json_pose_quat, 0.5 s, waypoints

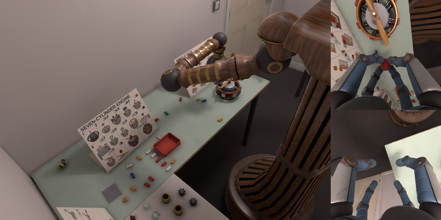R 529 -360 928, 0 -1 -100, 77 64 -1, 83, tips 0 -51 178, 52 0 179, 0 51 178, -52 0 179. L 514 128 1007, -1 1 -100, -76 -65 0, 23, tips 0 20 178, 22 0 178, 0 -23 177, -21 1 178. Base. Camera -408 982 1965, 64 -32 -70, -52 -85 -9
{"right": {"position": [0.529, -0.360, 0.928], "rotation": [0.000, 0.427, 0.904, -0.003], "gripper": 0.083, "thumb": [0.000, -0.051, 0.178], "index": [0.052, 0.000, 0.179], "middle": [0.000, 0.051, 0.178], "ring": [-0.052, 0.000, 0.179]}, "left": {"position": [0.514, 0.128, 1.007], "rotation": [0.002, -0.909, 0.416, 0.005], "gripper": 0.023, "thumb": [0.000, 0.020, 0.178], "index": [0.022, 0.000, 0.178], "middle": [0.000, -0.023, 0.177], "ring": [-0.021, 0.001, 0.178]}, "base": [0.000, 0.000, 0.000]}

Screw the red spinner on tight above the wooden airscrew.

{"right": {"rotation": [0.000, 0.421, 0.907, 0.001], "middle": [0.000, 0.050, 0.178]}, "left": {"position": [0.535, 0.009, 1.012], "rotation": [0.000, -0.909, 0.418, 0.002], "gripper": 0.008, "thumb": [0.000, 0.007, 0.170], "index": [0.000, -0.002, 0.166], "middle": [-0.002, -0.004, 0.167], "ring": [0.001, 0.001, 0.166]}}
